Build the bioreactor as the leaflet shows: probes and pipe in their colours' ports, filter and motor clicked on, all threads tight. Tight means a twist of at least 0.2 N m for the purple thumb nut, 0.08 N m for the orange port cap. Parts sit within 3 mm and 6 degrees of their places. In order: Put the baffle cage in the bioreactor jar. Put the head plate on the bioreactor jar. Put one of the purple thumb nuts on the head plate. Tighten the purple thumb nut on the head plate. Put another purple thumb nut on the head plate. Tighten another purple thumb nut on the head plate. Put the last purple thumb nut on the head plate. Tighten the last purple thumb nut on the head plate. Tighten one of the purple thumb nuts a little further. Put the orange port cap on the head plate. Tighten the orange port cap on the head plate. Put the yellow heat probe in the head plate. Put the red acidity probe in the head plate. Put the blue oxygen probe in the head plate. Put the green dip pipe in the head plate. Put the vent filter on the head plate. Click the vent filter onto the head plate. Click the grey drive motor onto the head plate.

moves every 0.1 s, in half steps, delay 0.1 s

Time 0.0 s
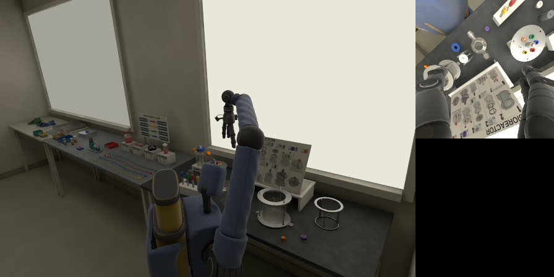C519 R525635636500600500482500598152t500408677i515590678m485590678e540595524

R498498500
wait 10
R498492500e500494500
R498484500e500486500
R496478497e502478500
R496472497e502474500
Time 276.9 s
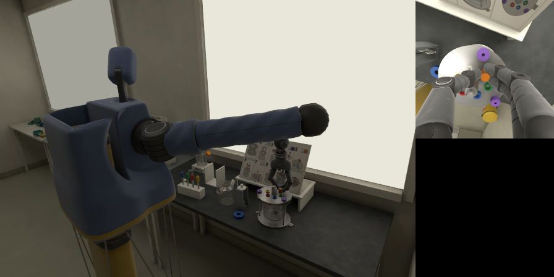C519 R589688581501600500586500450009t500482676i515507677m485519678e584563480

R501496492500598500500t500506498i500498499m500494498
R501498492500596498500t500508498i500497499m500494498e500516486
R501498492500598498500t500509497i500497499m500493498e500514488
R499498492500598500500e500514490
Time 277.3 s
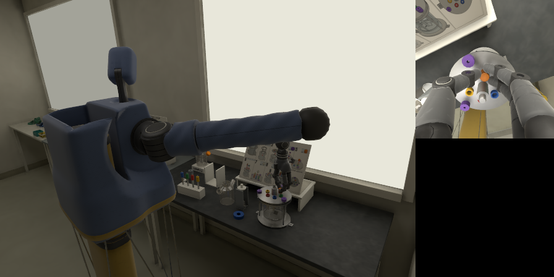C519 R590688580501600501522500402007t500482676i515505676m485518678e584567477

R498498490500594500500t500510496i500498499m500492497e500516490
R497498491498562500500i500498499
R495498495498524500500
hold
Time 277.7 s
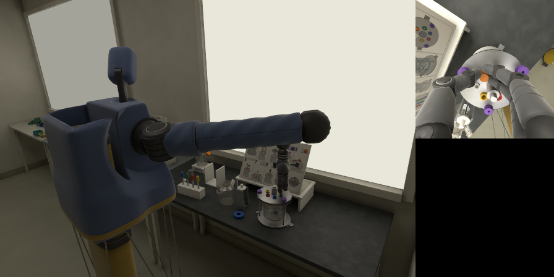C519 R591688579500600500476500403006t500482676i515503675m485517678e584568476

hold
R496496499500500500500
hold
hold
hold
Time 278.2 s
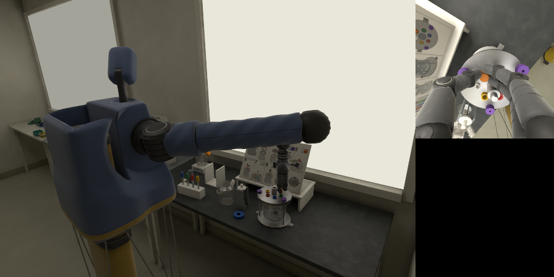C519 R591688579500600500474500403005t500482676i515503675m485518678e584568476

R496496499500500500500
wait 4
R496498499500496500500t500505498m500496499
R494498497500494500500t500499500m500499500
R494494499500486500500t500498500i500502500m500501500
R496492501500472500500t500498500i500503500m500503500
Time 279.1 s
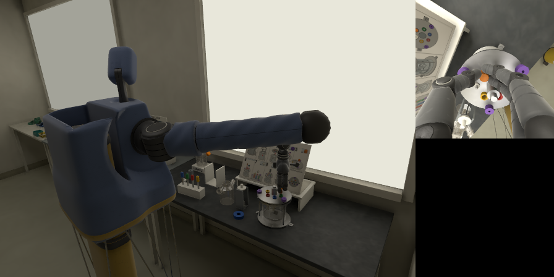C519 R591687578500600501477501403007t500481677i515503675m485518678e584569476

R495492503500444500500t500497500i500505501m500505500
R495494505500416500500m500503500e500490510
R495500507500404500500i500503500m500499500
R495502509500404500500m500498500
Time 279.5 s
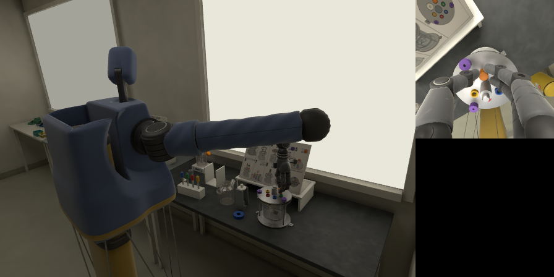C519 R590687579500600500524500403014t500477677i515507676m485522678e584567476

R495502505500432500500t500501500i500509501m500499500
Ri500511502
Ri500510502
R498496500500500498500i500506502
